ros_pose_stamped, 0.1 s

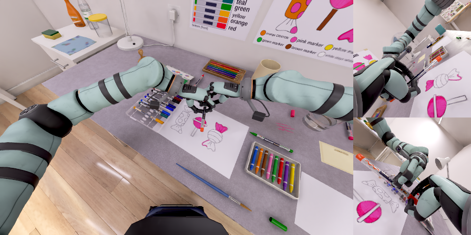R 564 -99 73, 13 48 -87, 33 80 50, 0, tips 14 31 89, 15 47 92, 5 38 53. L 515 -95 74, -19 -47 -86, 17 85 -50, 0, tips 16 -32 90, 16 -47 92, 6 -38 53. Base. Head 0 33. Camera 288 -1 388, 55 0 -84, 0 -100 0
right_pose: {position: {x: 0.5640, y: -0.0985, z: 0.0728}, orientation: {x: 0.180, y: 0.949, z: 0.257, w: 0.022}}
right_gripper: {position: 0.0000}
right_thumb: {thumb_x: 0.0135, thumb_y: 0.0307, thumb_z: 0.0893}
right_index: {index_x: 0.0155, index_y: 0.0473, index_z: 0.0917}
right_middle: {middle_x: 0.0055, middle_y: 0.0377, middle_z: 0.0529}
left_pose: {position: {x: 0.5152, y: -0.0952, z: 0.0739}, orientation: {x: -0.106, y: -0.959, z: 0.253, w: 0.069}}
left_gripper: {position: 0.0000}
left_thumb: {thumb_x: 0.0155, thumb_y: -0.0315, thumb_z: 0.0897}
left_index: {index_x: 0.0158, index_y: -0.0468, index_z: 0.0916}
left_middle: {middle_x: 0.0056, middle_y: -0.0375, middle_z: 0.0530}
base: {forward: 0.0000, left: 0.0000, turn_left: 0.000}
head: {pan: -0.001, tilt: 0.576}

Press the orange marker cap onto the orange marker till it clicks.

right_pose: {position: {x: 0.5611, y: -0.0975, z: 0.0730}, orientation: {x: 0.194, y: 0.947, z: 0.256, w: 0.016}}
right_thumb: {thumb_x: 0.0189, thumb_y: 0.0523, thumb_z: 0.0756}
right_index: {index_x: 0.0206, index_y: 0.0257, index_z: 0.0750}
right_middle: {middle_x: 0.0055, middle_y: 0.0372, middle_z: 0.0533}
left_pose: {position: {x: 0.5184, y: -0.0959, z: 0.0742}, orientation: {x: -0.111, y: -0.959, z: 0.251, w: 0.066}}
left_thumb: {thumb_x: 0.0188, thumb_y: -0.0527, thumb_z: 0.0747}
left_index: {index_x: 0.0204, index_y: -0.0258, index_z: 0.0746}
left_middle: {middle_x: 0.0056, middle_y: -0.0370, middle_z: 0.0534}
